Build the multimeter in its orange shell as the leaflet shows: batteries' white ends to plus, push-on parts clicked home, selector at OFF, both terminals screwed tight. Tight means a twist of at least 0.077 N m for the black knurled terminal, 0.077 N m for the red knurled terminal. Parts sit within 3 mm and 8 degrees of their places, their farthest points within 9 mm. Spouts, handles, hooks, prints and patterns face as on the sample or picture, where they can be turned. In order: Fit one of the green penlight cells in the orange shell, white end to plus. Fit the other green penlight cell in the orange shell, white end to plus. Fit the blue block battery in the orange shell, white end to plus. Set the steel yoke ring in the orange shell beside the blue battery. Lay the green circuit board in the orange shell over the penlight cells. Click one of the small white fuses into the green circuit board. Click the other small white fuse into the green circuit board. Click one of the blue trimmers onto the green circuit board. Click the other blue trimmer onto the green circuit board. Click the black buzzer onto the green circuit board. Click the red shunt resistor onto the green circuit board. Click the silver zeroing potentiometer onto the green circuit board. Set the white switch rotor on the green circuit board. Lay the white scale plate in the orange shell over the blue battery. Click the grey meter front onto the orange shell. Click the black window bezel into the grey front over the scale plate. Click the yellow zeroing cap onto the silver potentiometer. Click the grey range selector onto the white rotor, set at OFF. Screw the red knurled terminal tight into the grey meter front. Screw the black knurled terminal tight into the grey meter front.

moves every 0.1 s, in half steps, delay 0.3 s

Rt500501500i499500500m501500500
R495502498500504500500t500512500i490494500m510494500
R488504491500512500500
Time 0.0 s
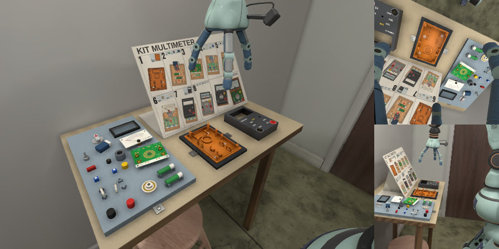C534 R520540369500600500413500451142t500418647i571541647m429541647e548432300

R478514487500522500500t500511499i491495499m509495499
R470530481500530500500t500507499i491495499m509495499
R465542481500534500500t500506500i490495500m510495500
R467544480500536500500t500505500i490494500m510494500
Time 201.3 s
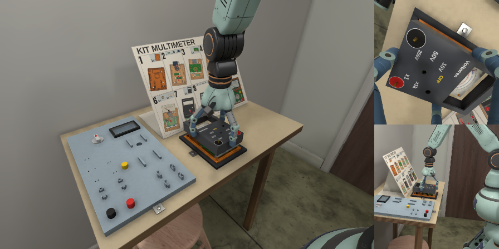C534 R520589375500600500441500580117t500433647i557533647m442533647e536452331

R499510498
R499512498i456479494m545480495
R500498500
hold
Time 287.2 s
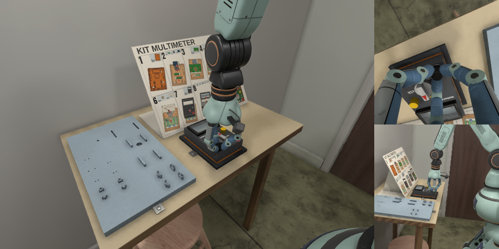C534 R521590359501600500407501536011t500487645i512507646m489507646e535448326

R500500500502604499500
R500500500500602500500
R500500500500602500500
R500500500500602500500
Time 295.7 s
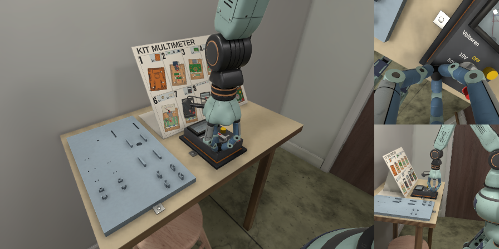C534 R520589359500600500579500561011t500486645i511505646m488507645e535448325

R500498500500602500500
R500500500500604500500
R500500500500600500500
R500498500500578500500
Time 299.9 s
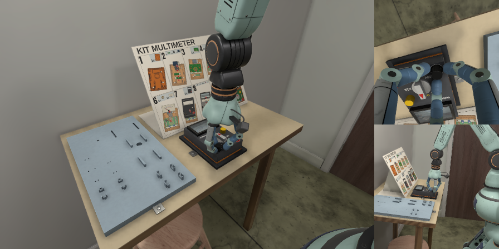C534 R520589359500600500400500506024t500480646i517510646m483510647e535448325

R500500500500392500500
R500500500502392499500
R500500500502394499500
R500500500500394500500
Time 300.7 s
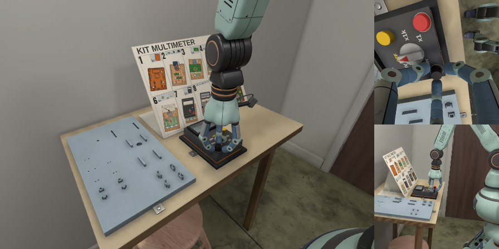C534 R520589359500600500495500400024t500480646i517510646m483510647e535448325

hold
hold
R500500500500506500500t500504500i497498500m505497500
R500500500500514500500
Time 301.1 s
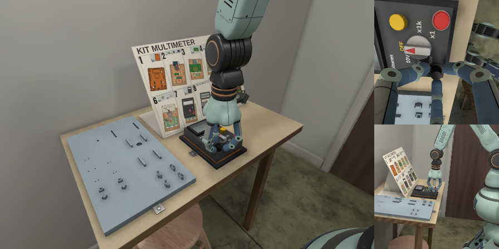C534 R520589359500600500519500402024t500480646i517510646m483510647e535448325

R500500500500530500500t500504500i496498500
R500500500500548500500t500504500i496498500m503498499
R500500500500572500500t500502499i498499499m504497498
R500500500500592500500t500505497i494496496m509494495
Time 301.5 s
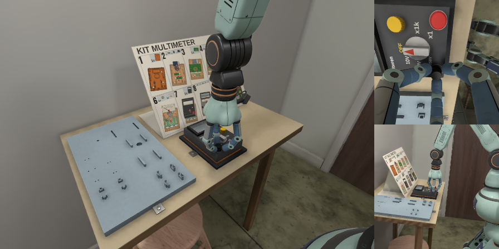C534 R520589359500600500512500401018t500483646i515509646m486508647e535448325

R500500500500602500500t500509495i489493493m514491492
R500500500500604500500t500512494i486492491m516490490
R500498500500604500500t500512494i485493491m516490490
R500498500500604500500
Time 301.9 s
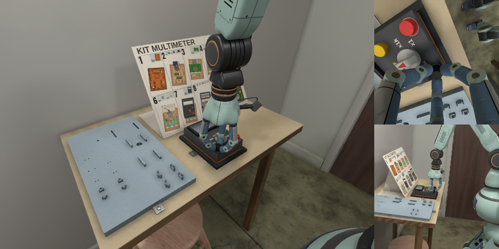C534 R520589359500600500456500410013t500485646i513507645m488508646e535448325

R500498500500606500500
R500500500500606500500
R500498500500604500500i486493492
R500498500500604500500
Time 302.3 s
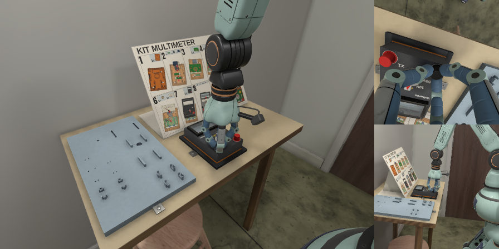C534 R520590359500600500405500468011t500486645i512507645m489507646e535448325

R500498500500602500500
R500500500500604500500
R500500500501606502500
R500498500501604502500
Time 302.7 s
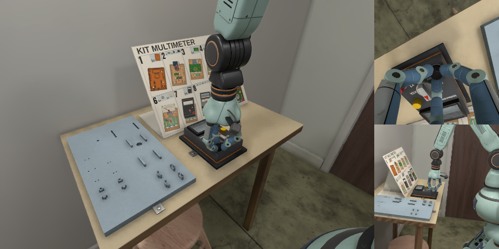C534 R520589359501600500410500543011t500486645i512507645m489507646e535448325

R500498500500604500500
R500498500500604500500
R500498500500602500500
R500498500501602502500
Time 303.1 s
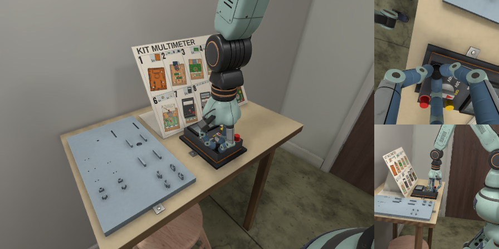C534 R520590359500600500467500594011t500486645i512507645m489507646e535448325

R500500500501604502500
R500500500500604500500
R500498500500606500500
R500498500500604500500
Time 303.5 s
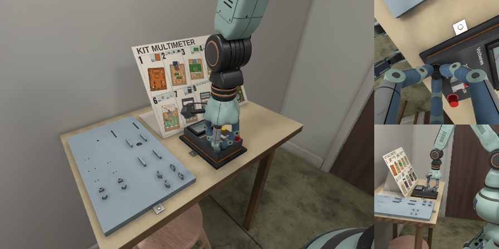C534 R520589359500600500533500594011t500486645i512507645m489507646e535448325

R500498500500602500500
R500498500500604500500
R500498500500606500500
R500500500500606500500
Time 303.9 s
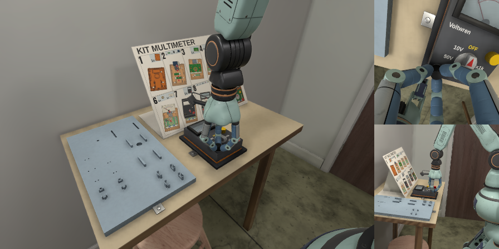C534 R520590359500600500594500535011t500486645i512507645m489507646e535448325

R500500500502604499500
R500498500502600499500t500507496i489497495m508493495
R500498500500578500500i489499495m507491495
R500498500500550500500i488500495m506490495
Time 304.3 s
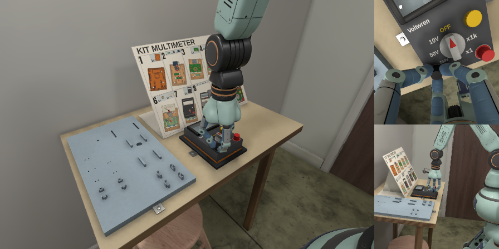C534 R520590359500600500591500459011t500486645i513506645m491508646e535448326

R500498500500524500500t501508496i486501494m506488494
R500500500500488500500t501509496i484501494m506487494
Rt501509496m505487494
Rt501509496i484501493m505487494
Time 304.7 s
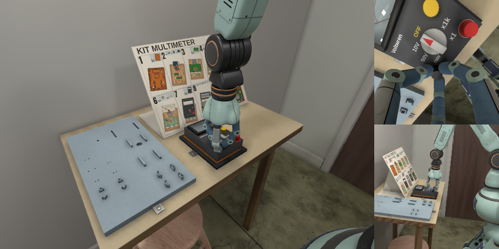C534 R520589359500600500561500420012t500486645i515504645m492510645e535448325

hold
Rt501508496i484501493m505486494
Rt501505498i492499497m504494497
Rt500501500i499500500m501499500
Rt500498500i502501500m498501500
Rt500497500i502502500m497501500
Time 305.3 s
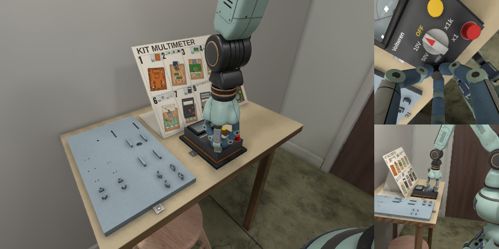C534 R520590359500600500566500425011t500486645i514505645m491509645e535448325

hold
hold
R500494500i499500500
R500480500t500499500i500502500m496500500
